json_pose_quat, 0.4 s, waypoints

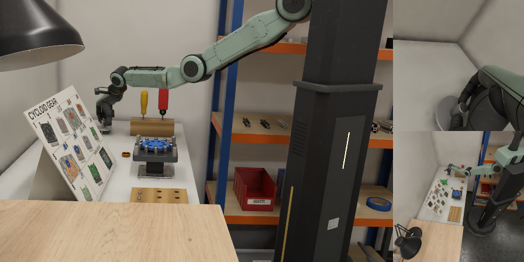R 769 379 34, 0 0 -100, 100 5 0, 10, tips 22 36 129, 23 77 130, 8 53 89, -14 48 80. Base. Camera -864 949 487, 81 -52 -26, -52 -85 7
{"arm": {"position": [0.769, 0.379, 0.034], "rotation": [0.001, 0.690, 0.723, 0.001], "gripper": 0.010, "thumb": [0.022, 0.036, 0.129], "index": [0.023, 0.077, 0.130], "middle": [0.008, 0.053, 0.089], "ring": [-0.014, 0.048, 0.080]}, "base": [0.000, 0.000, 0.000]}

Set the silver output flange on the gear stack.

{"arm": {"gripper": 0.005, "thumb": [0.023, 0.038, 0.127], "index": [0.024, 0.070, 0.129], "ring": [-0.014, 0.048, 0.078]}}
